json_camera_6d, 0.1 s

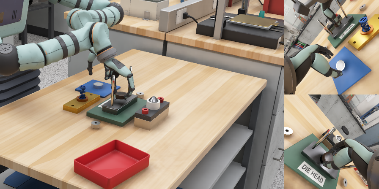R -66 -5 1471, -8 92 37, 89 23 -39, 30, tips 13 17 105, 18 59 105, 3 59 105. L -153 -72 1634, -8 92 37, -89 -24 40, 55, tips 13 -6 104, 18 -73 106, 3 -73 106. Base. Camera 619, 8 -92 -38
{"right": {"position": [-0.066, -0.005, 1.471], "rotation": [0.451, -0.302, 0.840, 0.889, 0.234, -0.393], "gripper": 0.030, "thumb": [0.013, 0.017, 0.105], "index": [0.018, 0.059, 0.105], "middle": [0.003, 0.059, 0.105]}, "left": {"position": [-0.153, -0.072, 1.634], "rotation": [-0.454, 0.302, -0.838, -0.887, -0.235, 0.396], "gripper": 0.055, "thumb": [0.013, -0.006, 0.104], "index": [0.018, -0.073, 0.106], "middle": [0.003, -0.073, 0.106]}, "base": [0.000, 0.000, 0.000]}

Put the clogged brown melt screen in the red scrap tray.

{"right": {"position": [-0.065, -0.016, 1.467], "rotation": [0.451, -0.302, 0.840, 0.889, 0.234, -0.393], "gripper": 0.015, "thumb": [0.014, 0.029, 0.102], "index": [0.017, 0.051, 0.103], "middle": [0.004, 0.056, 0.104]}, "left": {"position": [-0.153, -0.072, 1.634], "rotation": [-0.454, 0.301, -0.838, -0.887, -0.235, 0.396], "gripper": 0.054, "thumb": [0.013, -0.005, 0.105], "index": [0.018, -0.073, 0.106], "middle": [0.003, -0.073, 0.106]}, "base": [0.000, 0.000, 0.000]}
